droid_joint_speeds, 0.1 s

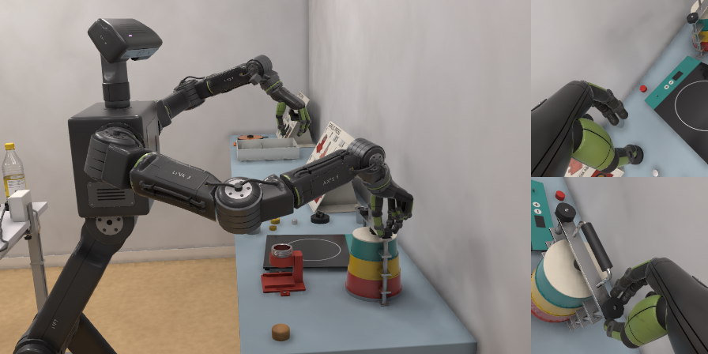R joints 73 31 -56 63 75 -69 -16, 654 -192 195, 0 0 -100, 77 64 0, 27, tips 15 26 124, 24 69 126, 6 68 126, -10 40 65, -21 39 59. L joints 110 70 -88 106 -89 73 -162, 486 307 341, 0 1 -100, -94 34 0, 35, tips 15 -22 125, 24 -71 125, 6 -71 125, -10 -41 66, -21 -39 59. Torso joints 459. Base. Camera 310 -1429 664, 5 96 -26, 100 -6 -3

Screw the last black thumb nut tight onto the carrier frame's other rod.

[-0.12, 0.15, 0.00, 0.38, -0.15, 0.20, 0.49, 0.76, -0.003, -0.009, 0.000, 0.004, 0.027, 0.002, -0.002, 0.016, -0.002, 0.000, 0.000, 0.000, 0.000, 0.000, 0.000, 0.01, 0.01, 0.00, 0.03, 0.00, 0.01, 0.02, 0.64, 0.000, 0.000, 0.000, 0.000, 0.000, 0.000, 0.000, 0.000, 0.000, 0.000, 0.000, 0.000, 0.000, 0.000, 0.000, 0.000, 0.000, 0.000, 0.00]
